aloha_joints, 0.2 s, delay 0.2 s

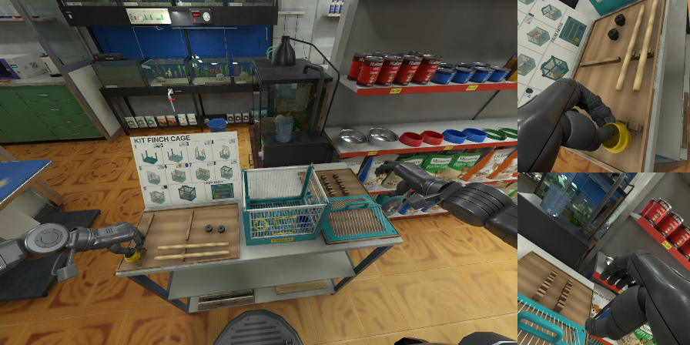R joints 117 104 -127 118 43 -23 40, 434 -458 209, 47 1 -88, 88 3 47, 60, tips 15 9 124, 21 84 126, 4 84 126, -12 84 122, -28 87 109. L joints 73 87 -104 107 112 -31 -51, 350 378 52, 0 0 -100, -65 76 0, 0, tips 15 -39 124, 24 -52 125, 7 -52 125, -10 -41 65, -21 -39 59. Torso joints 381. Base. Head -5 43. Camera 72 -7 628, 73 -6 -68, -9 -100 0
[1.277, 1.520, -1.811, 1.859, 1.952, -0.544, -0.890, 0.00, 0.015, -0.039, 0.124, 0.024, -0.052, 0.125, 0.007, -0.052, 0.125, -0.010, -0.041, 0.065, -0.021, -0.039, 0.059, 2.037, 1.815, -2.217, 2.058, 0.751, -0.406, 0.700, 0.63, 0.015, 0.009, 0.124, 0.021, 0.084, 0.126, 0.004, 0.084, 0.126, -0.012, 0.084, 0.122, -0.028, 0.087, 0.109, 0.381, 0.000, 0.000, 0.000, -0.086, 0.751]

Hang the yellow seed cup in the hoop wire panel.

[1.336, 1.577, -1.732, 1.923, 1.911, -0.671, -0.800, 0.01, 0.016, -0.046, 0.121, 0.023, -0.048, 0.124, 0.005, -0.048, 0.123, -0.010, -0.041, 0.061, -0.020, -0.040, 0.055, 2.037, 1.815, -2.217, 2.058, 0.751, -0.406, 0.699, 0.62, 0.015, 0.010, 0.124, 0.021, 0.085, 0.126, 0.004, 0.085, 0.126, -0.012, 0.085, 0.122, -0.027, 0.087, 0.109, 0.381, 0.000, 0.000, 0.000, -0.085, 0.749]
